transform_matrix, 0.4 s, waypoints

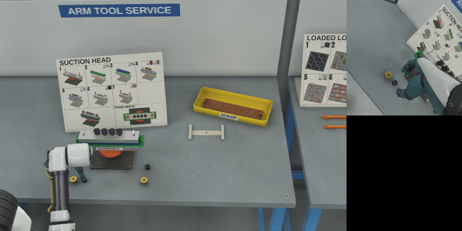R 451 -247 65, 0 0 -100, 95 31 0, 50, tips 15 14 125, 24 79 126, 7 79 126, -10 40 66, -21 39 59. Base. Camera -596 -686 1379, 71 6 -70, 4 -100 -5
matrix: -0.308 0.951 -0.002 0.451 0.951 0.308 0.004 -0.247 0.004 -0.001 -1.000 0.065; gripper: 0.050; thumb: 0.015 0.014 0.125; index: 0.024 0.079 0.126; middle: 0.007 0.079 0.126; ring: -0.010 0.040 0.066; little: -0.021 0.039 0.059
base: 0.000 0.000 0.000

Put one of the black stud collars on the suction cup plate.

matrix: -0.314 0.949 0.000 0.449 0.949 0.314 0.008 -0.245 0.008 0.002 -1.000 0.033; gripper: 0.049; ring: -0.010 0.041 0.065; little: -0.021 0.039 0.060
base: 0.000 0.001 0.000
